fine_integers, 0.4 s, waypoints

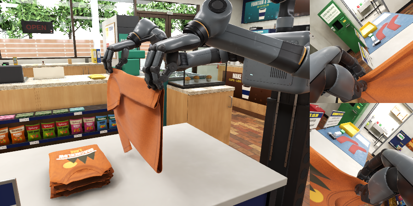R 734 -257 1139, 26 -2 -97, 96 -6 26, 0, tips 18 44 121, 25 60 124, 6 61 124, -13 54 121. L 763 121 1138, 25 -2 -97, -96 7 -25, 0, tips 17 -46 120, 25 -61 125, 6 -59 124, -13 -54 121. Base. Camera 1032 564 1221, -49 -84 -24, -86 51 0
73415,-25674,113907,21413,20120,2662,0,1836,4403,12067,2470,6022,12434,560,6051,12434,-1323,5447,12107,76272,12095,113795,-20123,21619,-2772,0,1746,-4594,12040,2476,-6092,12469,560,-5930,12444,-1322,-5425,12095,0,0,0

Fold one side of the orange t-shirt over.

70900,-25505,111126,21368,20093,2700,0,2124,6801,10807,2268,4091,11614,560,5110,12000,-1332,5439,12109,73800,12287,110991,-20109,21603,-2843,0,2156,-6970,10745,2277,-4095,11640,560,-4946,12010,-1336,-5486,12096,1,2,0
